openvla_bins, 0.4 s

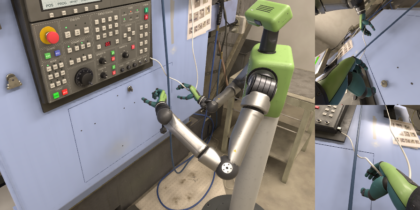R 134 -77 1604, -91 7 41, -10 -99 -4, 36, tips 15 21 125, 21 72 125, 4 72 126, -12 73 122, -27 75 109. L -42 -44 1311, -75 -34 57, -66 39 -64, 39, tips 15 -9 124, 15 -84 125, 7 -43 74, -10 -41 66, -22 -40 59. Camera 1069, -1 -86 -51

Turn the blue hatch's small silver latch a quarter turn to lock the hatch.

127 129 130 129 131 122 80 128 132 128 128 126 129 128 124 128 128 125 128 128 125 128 128 128 128 128 128 128 104 128 128 128 128 128 128 128 128 128 128 128 128 128 128 128
